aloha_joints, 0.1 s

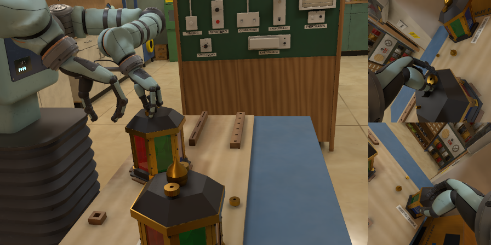R joints 116 100 -112 130 -121 57 -143, 432 -297 289, 0 0 -100, 99 16 0, 28, tips 13 19 104, 18 59 105, 3 59 105. L joints 86 34 -77 116 76 -96 112, 425 -34 201, 0 0 -100, -94 34 0, 5, tips -2 -27 105, 26 -51 106, 6 -38 62. Torso joints 289. Base. Camera 720 -859 491, -23 91 -35, 97 21 -8
[1.493, 0.596, -1.345, 2.020, 1.332, -1.672, 1.960, 0.06, -0.002, -0.027, 0.105, 0.026, -0.051, 0.106, 0.006, -0.038, 0.062, 2.021, 1.742, -1.947, 2.277, -2.111, 0.988, -2.491, 0.34, 0.013, 0.019, 0.104, 0.018, 0.059, 0.105, 0.003, 0.059, 0.105, 0.289, 0.000, 0.000, 0.000]

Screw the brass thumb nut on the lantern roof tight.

[1.492, 0.596, -1.345, 2.020, 1.332, -1.672, 1.960, 0.14, 0.000, -0.022, 0.105, 0.024, -0.057, 0.106, 0.006, -0.038, 0.062, 2.022, 1.742, -1.947, 2.277, -2.111, 0.989, -2.491, 0.34, 0.013, 0.019, 0.104, 0.018, 0.059, 0.105, 0.003, 0.060, 0.105, 0.289, 0.000, 0.000, 0.000]
